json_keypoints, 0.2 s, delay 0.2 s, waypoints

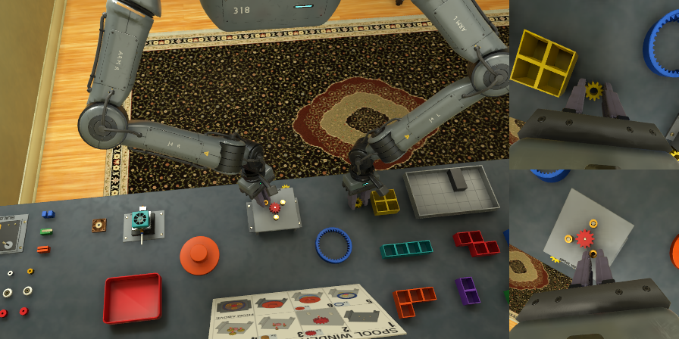R 333 -37 878, 25 21 -95, 64 -77 0, 12. L 345 263 818, 33 8 -94, 23 -97 0, 32. Base. Camera 768 -125 1942, -45 6 -89, 10 99 1
{"right": {"points": [302.9, -61.9, 991.7, 322.4, -24.4, 878.2, 343.3, -49.3, 878.2]}, "left": {"points": [305.3, 253.2, 930.5, 351.1, 237.5, 817.6, 339.2, 288.6, 817.8]}, "base": [0.0, 0.0, 0.000]}

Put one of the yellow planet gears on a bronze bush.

{"right": {"points": [302.8, -61.8, 982.4, 324.2, -26.7, 868.9, 341.3, -47.1, 869.0]}, "left": {"points": [304.9, 253.5, 930.4, 348.4, 247.9, 817.6, 341.3, 278.6, 817.7]}, "base": [-0.3, 0.2, 0.000]}
